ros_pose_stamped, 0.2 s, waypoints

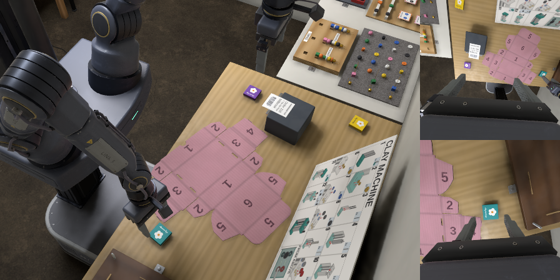R 400 -193 856, 17 -4 -99, -21 -98 0, 64. L 512 220 1154, 0 0 -100, 0 -100 0, 110. Base. Camera 729 -531 1896, -25 50 -83, 89 45 0
right_pose: {position: {x: 0.3998, y: -0.1934, z: 0.8556}, orientation: {x: 0.991, y: -0.107, z: 0.086, w: 0.011}}
right_gripper: {position: 0.0637}
left_pose: {position: {x: 0.5124, y: 0.2203, z: 1.1539}, orientation: {x: -1.000, y: 0.000, z: 0.001, w: 0.000}}
left_gripper: {position: 0.1100}
base: {forward: 0.0000, left: 0.0000, turn_left: 0.000}

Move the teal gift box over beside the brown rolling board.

right_pose: {position: {x: 0.4027, y: -0.1947, z: 0.8270}, orientation: {x: 0.990, y: -0.107, z: 0.086, w: 0.011}}
left_pose: {position: {x: 0.5127, y: 0.2205, z: 1.1537}, orientation: {x: -1.000, y: 0.000, z: 0.001, w: 0.000}}
